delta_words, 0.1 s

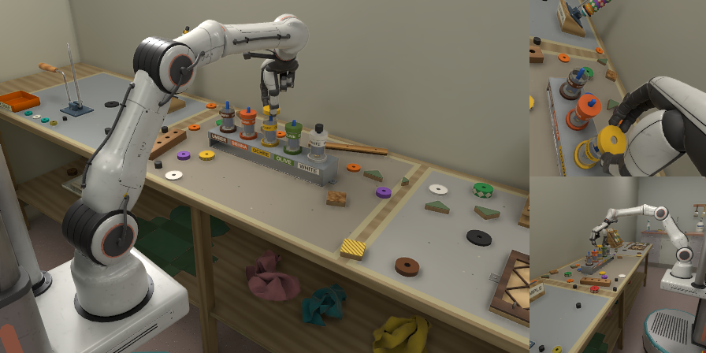R 26 524 1347, 0 100 2, -15 -2 99, 46, tips 22 32 177, 34 99 178, 9 100 178, -14 61 79, -31 59 72. Base. Camera 1518, 0 50 86, 100 -1 0

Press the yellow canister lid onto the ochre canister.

R left 2 down 9 near 2 tipaway 5 tipleft 1 close 15t501517497i499490498m500493498r499500500l501499500 B500500500
